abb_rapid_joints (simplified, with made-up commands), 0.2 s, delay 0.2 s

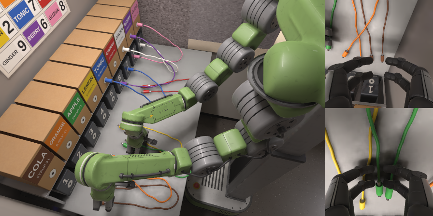R joints -47 29 14 57 131 124 98, 462 176 864, 8 -6 -100, 9 99 -6, 16, tips 18 -16 131, 18 16 130, -18 16 130, -18 -16 131. L joints 31 -15 76 58 126 145 14, 468 415 1001, 15 3 -99, -20 98 0, 24, tips 18 20 131, 18 -20 131, -18 -20 131, -18 20 131. Torso joints 757. Base. Camera 221 503 1721, 19 -53 -83, -96 -27 -4
T_ROB_R: MoveAbsJ [-47.1,29.0,14.2,56.8,131.3,123.5,98.4], v10, fine, tool0;
T_ROB_R: g_MoveTo 15.8;
T_ROB_R: Set_thumb [18.3,-15.7,130.7];
T_ROB_R: Set_index [18.4,16.1,130.3];
T_ROB_R: Set_middle [-18.4,15.5,130.4];
T_ROB_R: Set_ring [-18.4,-16.1,130.7];
T_ROB_L: MoveAbsJ [31.0,-14.8,76.3,58.1,125.8,144.7,14.5], v10, fine, tool0;
T_ROB_L: g_MoveTo 24.3;
T_ROB_L: Set_thumb [18.4,20.3,130.8];
T_ROB_L: Set_index [18.4,-19.9,130.8];
T_ROB_L: Set_middle [-18.4,-19.9,130.8];
T_ROB_L: Set_ring [-18.4,20.1,130.8];
Set_torso [756.9];
Set_base [0.0,0.0,0.0];

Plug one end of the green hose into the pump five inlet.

T_ROB_R: MoveAbsJ [-47.0,28.8,14.0,57.0,131.6,123.1,98.7], v10, fine, tool0;
T_ROB_R: g_MoveTo 15.7;
T_ROB_R: Set_index [18.4,16.3,130.4];
T_ROB_R: Set_middle [-18.4,16.2,130.2];
T_ROB_R: Set_ring [-18.4,-16.5,130.3];
T_ROB_L: MoveAbsJ [31.0,-14.7,76.2,58.0,125.8,144.6,14.5], v10, fine, tool0;
T_ROB_L: g_MoveTo 24.0;
T_ROB_L: Set_thumb [18.4,20.6,130.7];
T_ROB_L: Set_index [18.4,-19.4,130.3];
T_ROB_L: Set_middle [-18.4,-19.4,130.3];
T_ROB_L: Set_ring [-18.4,19.6,130.3];
Set_base [-0.1,0.0,0.0];
